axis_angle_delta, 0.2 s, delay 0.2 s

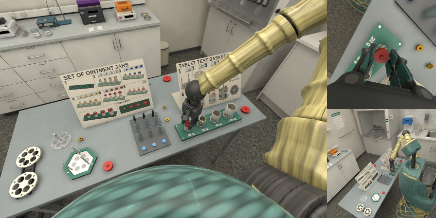R 480 -296 953, 0 -1 -100, 92 39 -1, 36. Base. Head -20 51. Camera 121 -27 1601, 59 -21 -78, -34 -94 0

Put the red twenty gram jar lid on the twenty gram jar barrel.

position: 0.0 0.0 -0.3; rotation: 0.01 -0.01 -1.00 48.2; gripper: 0.0
base: 0.0 0.0 0.0
